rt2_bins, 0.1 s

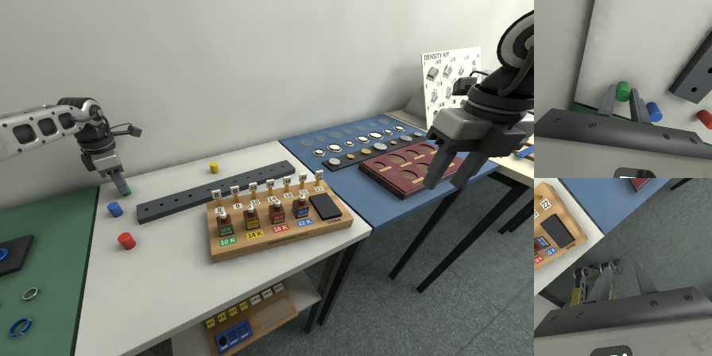R 400 -322 1002, 0 0 -100, 0 -100 0, 40. L 587 376 850, 0 0 -100, -82 -57 0, 24. Base. Camera 126 -3 1240, 78 -3 -63, -4 -100 0

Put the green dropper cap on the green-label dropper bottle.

0 128 128 128 128 128 128 162 126 125 138 128 128 134 209 128 128 128
